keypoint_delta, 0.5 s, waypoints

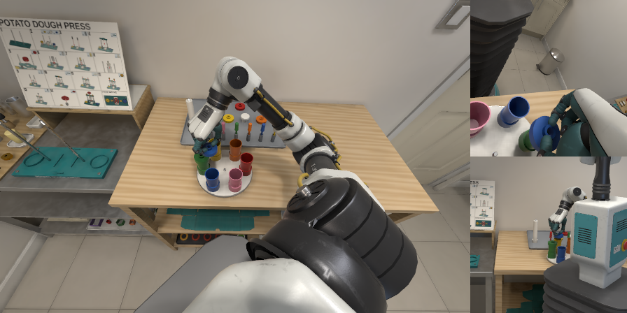R -64 419 351, 0 100 1, -71 1 -71, 7, tips 18 31 106, 18 62 108, 6 45 63, -10 42 56, -22 42 51. Base. Head -44 50. Camera 556, 3 79 61, 100 -4 0

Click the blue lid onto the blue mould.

R510521439491500496506500500t501505498i501494497r500500500l501499501 B500500500
